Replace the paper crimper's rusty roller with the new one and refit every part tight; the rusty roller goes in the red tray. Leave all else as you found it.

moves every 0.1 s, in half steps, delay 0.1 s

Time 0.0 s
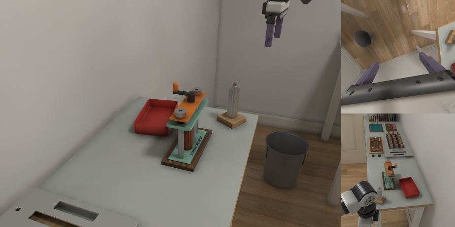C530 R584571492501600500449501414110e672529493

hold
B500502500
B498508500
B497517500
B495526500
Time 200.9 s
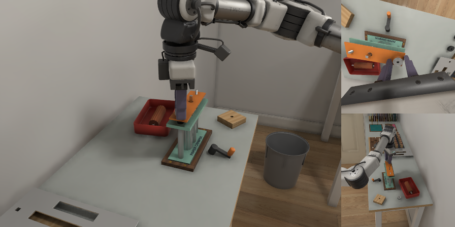C530 R504581388499600501515501401033e575542442

hold
hold
hold
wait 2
R500500500500546500500
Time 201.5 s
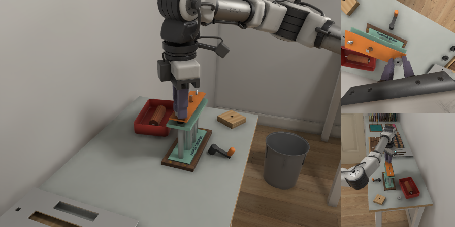C530 R504581388499600501526501403023e575542442

R500500500500594500500
R500500500500614500500
R500500500500616500500
R500500500500616500500
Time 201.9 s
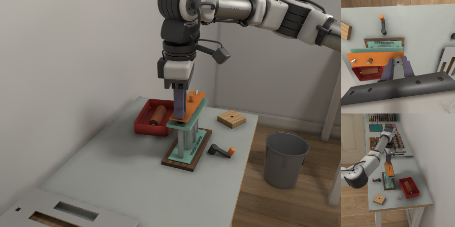C530 R504581388499600501463501407023e576539441

R500500500500616500500
R500500500500616500500e506470495
R500500500500616500500
R498500499500616500500
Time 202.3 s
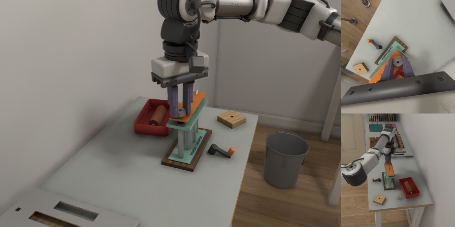C530 R504581388500600501406500466023e577533441

R498500499500616500500
R498500499500616500500
R498500499500616500500
R498500499500616500500e501494498
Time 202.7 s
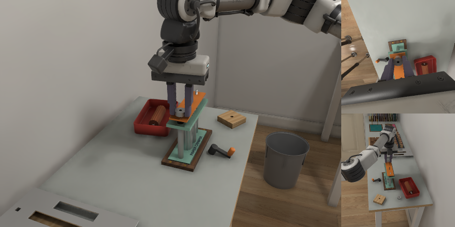C530 R504581389500600501408500539023e578529440

R498500499500616500500e499504502
R498500499500616500500
R498500499500616500500e499506502
R500500500500616500500
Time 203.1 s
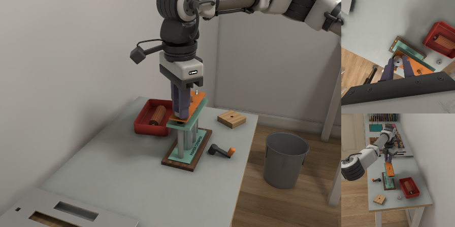C530 R504581388501600501478499598023e578528439

R499500502500616500500e502498501
R499500502500616500500e500506503
R499500502500616500500
R499500502500616500500e499504502
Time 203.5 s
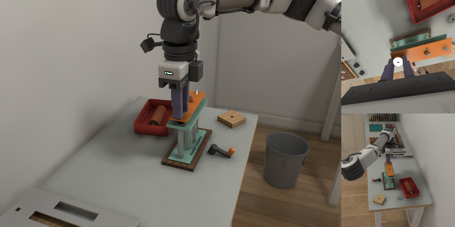C530 R504581388501600500549499587023e578528440

R499500502500616500500e498508503
R499500502500616500500
R499498502500616500500e500500500
R500498503500616500500e500504503
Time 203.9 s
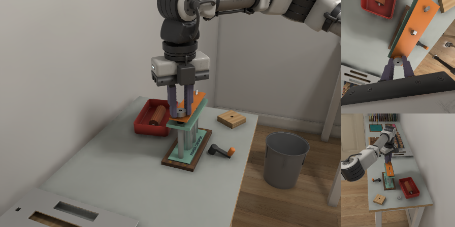C530 R504581388500600500598500521023e578528440

R500498503500608500510
R500498503500570500500
hold
R500498503501504498500
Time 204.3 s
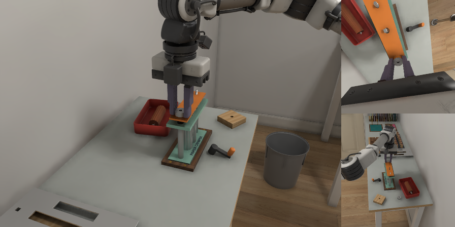C530 R504581388499600500588500452023e579527440

hold
hold
R500502500500492500500
R500502500500452500500
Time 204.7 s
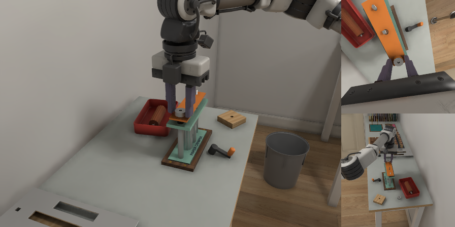C530 R504581389500600500587500450033e579527439

R500500500500410500500
R500500500500388500500
R500500500500382500500
R500502500500382500500
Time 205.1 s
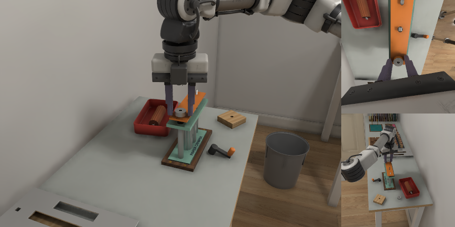C530 R504581389500600501600500502033e578530440

R498500499500382500500
R500500500500382500500
R500500500500384500500
R500502500500384500500
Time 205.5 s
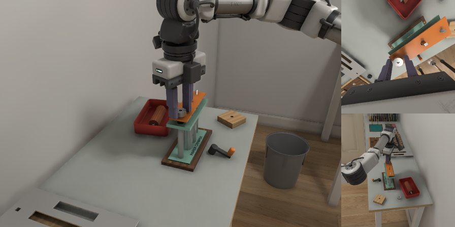C530 R504581389500600501563499577033e576535441

R498500499500382500500e492526501
R501500498500382500500
R501500498500382500500e503494500
R500500500500382500500
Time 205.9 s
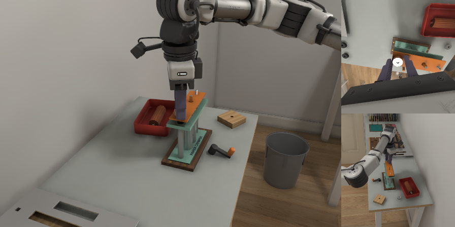C530 R504581388500600501483499599033e575540441

R500498500498382499500
R498500499498384499500
R500502500500384500500e503490500
R500500500500382500500
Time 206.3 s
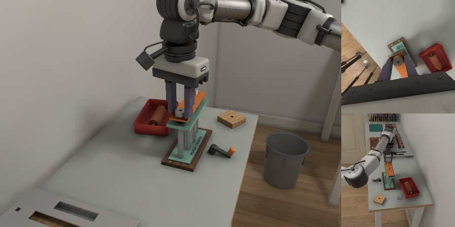C530 R504581388501600501414500552033e575540441

R500498500500382500500
R498500499500382500500
R500502500500382500500e504488501
R501500498500382500500
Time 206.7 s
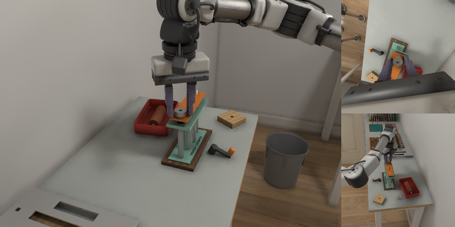C530 R503581388500600501405501469033e575540441

R502498501500392500467
R500500500498430499500
R500502500
R501500498500496500500
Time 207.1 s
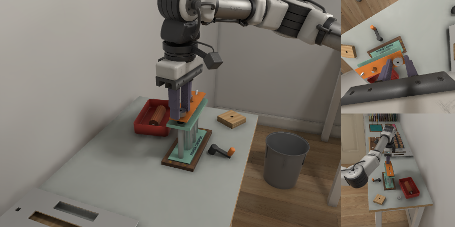C530 R504581388500600501450501413033e575540441

R500500500
hold
hold
hold
R498500499500546500500
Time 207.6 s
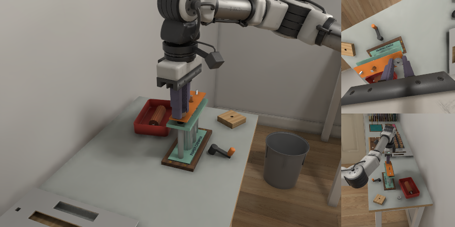C530 R504581388500600501451501413023e575540441

R498500499500594500500
R500500500500614500500
R500500500500614500500
R499500502500614500500
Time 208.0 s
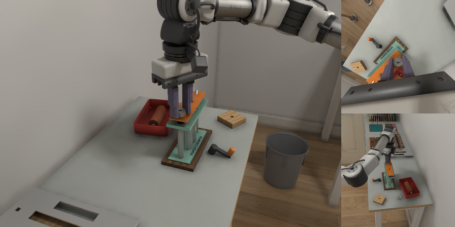C530 R504581388500600501413501450023e576538441

R500500500500614500500
R500500500500616500500
R500500500500616500500
R500500500501614498500
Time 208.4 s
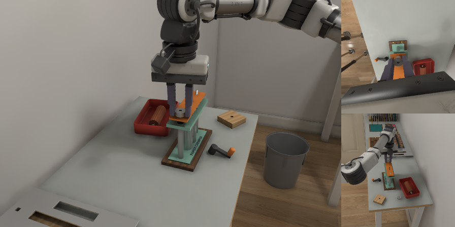C530 R504581388500600501405500531023e577533441

R500498500501614498500
R500498500500614500500e503482495
R500498503500616500500e501494498
R500498503500616500500
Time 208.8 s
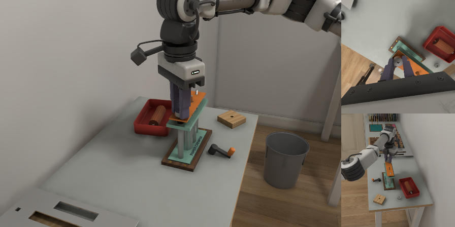C530 R504581388500600501469499595023e578528440

R502498501500610500500e499504502
R502498501500588500500
R500498500500566500500e498500499
R500498500500556500500
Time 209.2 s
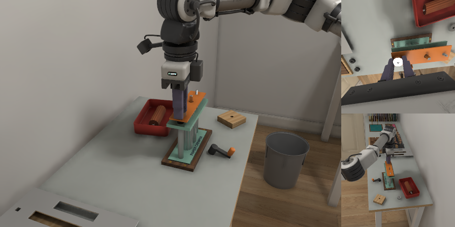C530 R504581388500600500533499594023e578528440

R499498502500552500500
R500498503500552500500e500498500
R502498501500550500500e495516504
R502498501500542500500
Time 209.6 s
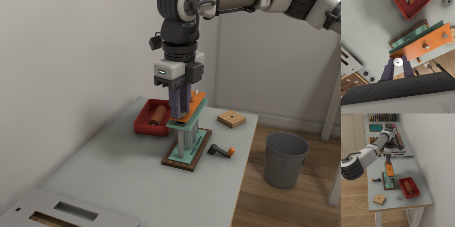C530 R504581388500600500567500575023e579527439

R502498501500532500500
R502498501500522500500
R500498500500514500500
R500498500500512500500
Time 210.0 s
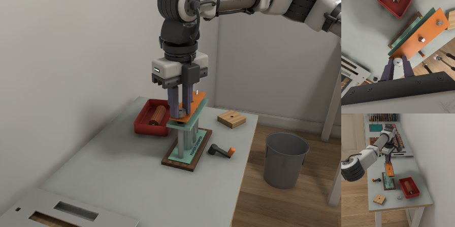C530 R504581388500600500582500558023e578529440

R502498501500512500500
R502498501500512500500
R500500500500500500500
hold
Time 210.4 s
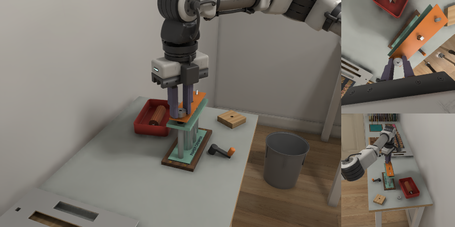C530 R504581388500600500585500552023e579528440

hold
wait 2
R500500500500498500512
hold
hold
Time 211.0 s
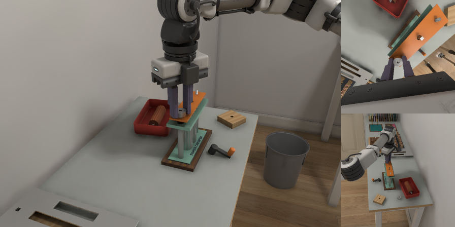C530 R504581388500600500585500553023e578528440

hold
hold
hold
R500480500
R501460506500494500500
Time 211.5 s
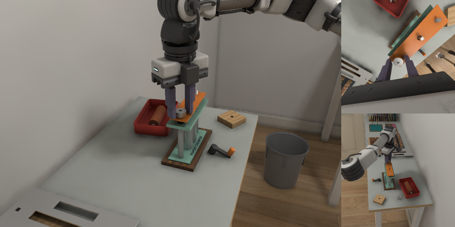C530 R504581388500600500584500554035e579528439

R505456528500468500500
R510468556500440500500
R511484578500416500500
R513496590500402500500
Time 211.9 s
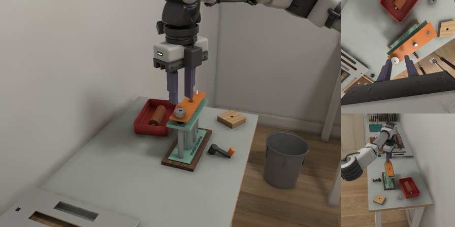C530 R505573394500600500570500571035e581527441

R514506595500394500500
R514514595500392500500
R513522597502392501500
R514530595502392501500
